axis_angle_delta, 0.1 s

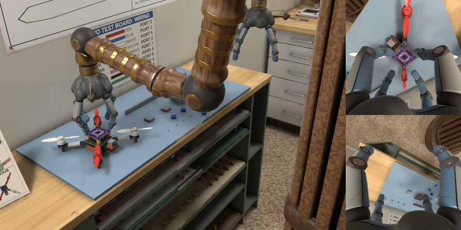R 602 -353 1061, 0 0 -100, 0 100 0, 195, tips 0 -110 179, 109 0 179, 0 109 179, -109 0 179. L 606 366 971, 1 0 -100, -39 92 -1, 81, tips 0 50 179, 50 0 179, 0 -50 179, -50 0 179. Base. Camera -449 736 1598, 73 -47 -49, -55 -83 -3

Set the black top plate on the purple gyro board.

right position: 0.0 0.0 0.0; rotation: -0.15 -0.99 -0.03 0.1
left position: 1.1 -4.2 0.6; rotation: 0.13 0.70 -0.70 0.5; gripper: 8.2; thumb: 0.0 0.0 0.0; index: 0.0 0.0 0.0; ring: 0.0 0.0 0.0
base: 0.0 0.0 0.0
